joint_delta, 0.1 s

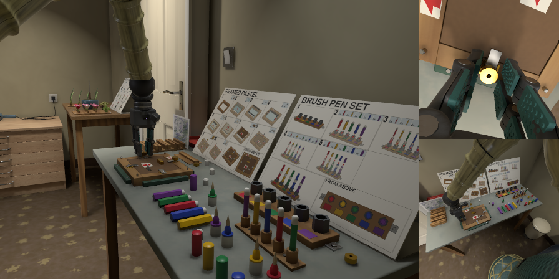R joints 136 -8 35 100 -27 -42 151, 668 134 850, 0 0 -100, -99 15 1, 26. Torso joints 522. Camera 161 -872 1124, 61 76 -21, 78 -62 2

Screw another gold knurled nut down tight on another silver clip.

R508508506501499489493500
